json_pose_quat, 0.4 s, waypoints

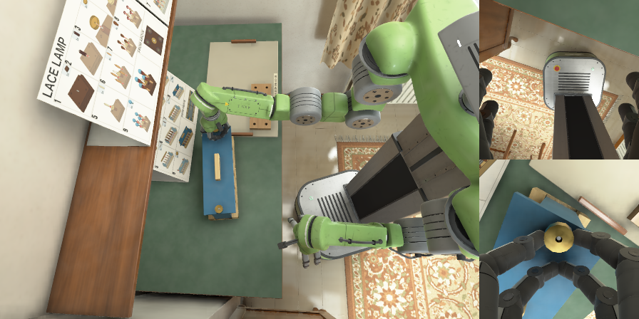R 544 -348 155, 0 0 -100, -95 -30 0, 22, tips 18 -19 146, 18 19 146, -18 4 146, -18 -6 146. L 374 120 179, 1 0 -100, 0 -100 0, 126, tips 18 74 147, 18 -74 147, -18 -74 147, -18 74 147. Base. Camera 514 168 1213, -2 -34 -94, -96 27 -8
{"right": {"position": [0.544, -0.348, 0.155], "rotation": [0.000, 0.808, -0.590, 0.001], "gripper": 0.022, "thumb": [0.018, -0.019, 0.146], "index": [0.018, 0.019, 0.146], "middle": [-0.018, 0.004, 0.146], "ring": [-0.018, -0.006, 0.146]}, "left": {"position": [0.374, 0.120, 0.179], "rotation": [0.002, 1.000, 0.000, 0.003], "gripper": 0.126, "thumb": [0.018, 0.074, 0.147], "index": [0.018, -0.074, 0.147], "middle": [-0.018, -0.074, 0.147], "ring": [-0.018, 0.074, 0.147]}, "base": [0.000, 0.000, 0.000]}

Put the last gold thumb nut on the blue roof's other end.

{"right": {"position": [0.547, -0.347, 0.154], "rotation": [-0.003, 0.743, -0.669, 0.001], "gripper": 0.008, "thumb": [0.018, -0.007, 0.143], "index": [0.018, 0.004, 0.141], "middle": [-0.018, -0.012, 0.138], "ring": [-0.018, 0.009, 0.139]}, "left": {"position": [0.374, 0.120, 0.178]}}
